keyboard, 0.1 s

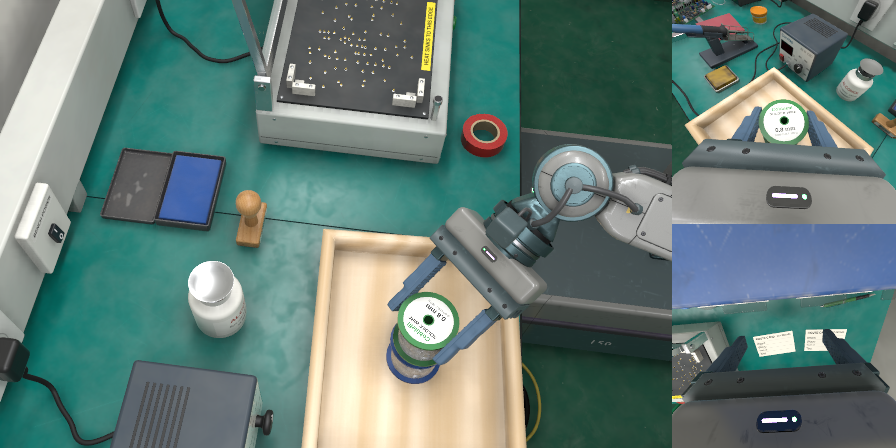R -37 628 1095, 0 100 0, 13 0 99, 110. L 108 693 273, -64 60 -48, -61 0 80, 63. Camera 808, 2 87 49, 100 -3 0

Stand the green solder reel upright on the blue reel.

L> f1 s1 x10
